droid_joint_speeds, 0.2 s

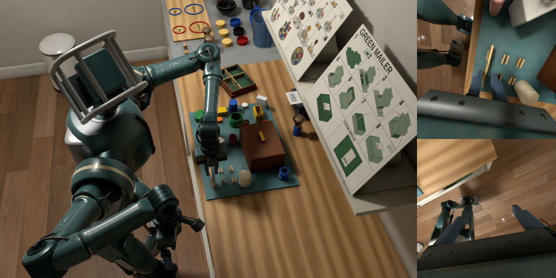R joints 35 113 -11 130 -59 97 -148, 259 -373 1119, 0 0 -100, 0 -100 0, 110. L joints 99 26 -110 119 -91 72 14, 346 61 912, 0 0 -100, 98 21 0, 21. Torso joints 399. Base. Camera 430 -1031 2242, -6 68 -73, 100 4 -4

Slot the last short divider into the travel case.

[0.00, 0.00, 0.00, 0.00, 0.00, 0.00, 0.00, 0.00, -0.11, -0.02, -0.08, -0.03, -0.14, -0.07, 0.03, 0.81, 0.000, 0.000, 0.000, 0.00]
